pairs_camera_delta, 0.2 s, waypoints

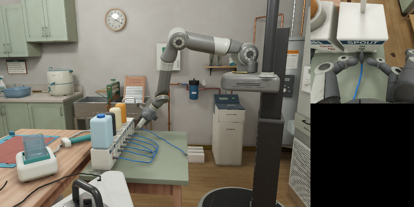R -120 166 1577, -59 75 31, 19 -25 95, 20, tips 0 -23 158, 30 119 161, 0 20 160, -30 120 161. Camera 1276, -2 -98 -21

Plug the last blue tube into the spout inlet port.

position x=+3 y=+2 z=-1 rotation rx=+0.4 ry=-1.9 rz=+6.5 grip=-1 thumb thumb_x=+0 thumb_y=+1 thumb_z=-1 index index_x=+0 index_y=+4 index_z=-3 middle middle_x=+0 middle_y=+0 middle_z=+0 ring ring_x=+0 ring_y=+4 ring_z=-3
